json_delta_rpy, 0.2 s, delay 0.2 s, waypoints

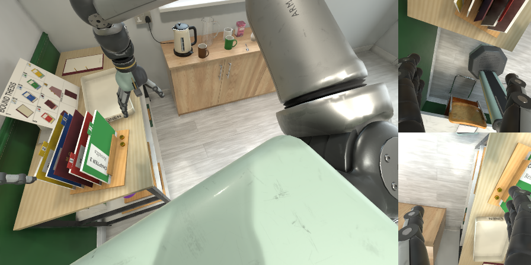R 556 -62 1134, 0 0 -100, 0 100 0, 126, tips 0 -75 145, 23 74 147, 0 74 147, -23 74 147. L 427 362 1159, 0 0 -100, 0 -100 0, 126, tips 0 76 145, 23 -74 147, 0 -74 147, -23 -74 147. Base. Head -32 58. Camera 113 -35 1552, 45 -28 -85, -52 -85 0

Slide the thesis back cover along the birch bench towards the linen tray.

{"right": {"position": {"x": 0.4, "y": 0.0, "z": -0.3}, "rotation": {"roll": 0.1, "pitch": 0.0, "yaw": 0.0}}, "left": {"position": {"x": 0.4, "y": 0.1, "z": -0.3}, "rotation": {"roll": 0.1, "pitch": 0.0, "yaw": 0.0}}, "base": {"forward": 19.6, "left": -97.4, "turn_left": 9.7}, "head": {"pan": 0.1, "tilt": 0.0}}
